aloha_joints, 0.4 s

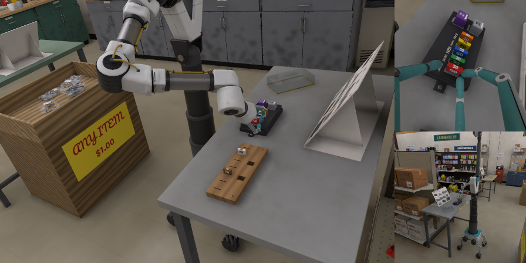R joints 32 68 -58 113 104 -52 25, 420 -183 933, -2 70 -71, 100 -2 -4, 29, tips 0 -45 199, 7 5 200, -8 4 200. Torso joints 530. Base. Camera 883 -1143 1636, -52 65 -55, 83 54 -15
[0.551, 1.179, -1.008, 1.969, 1.819, -0.912, 0.443, 0.16, 0.000, -0.045, 0.199, 0.007, 0.005, 0.200, -0.008, 0.004, 0.200, 0.530, 0.000, 0.000, 0.000]

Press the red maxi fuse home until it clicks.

[0.571, 1.239, -1.022, 2.153, 1.535, -0.832, 0.615, 0.16, 0.000, -0.045, 0.199, 0.007, 0.004, 0.200, -0.007, 0.004, 0.200, 0.531, 0.000, 0.000, 0.000]
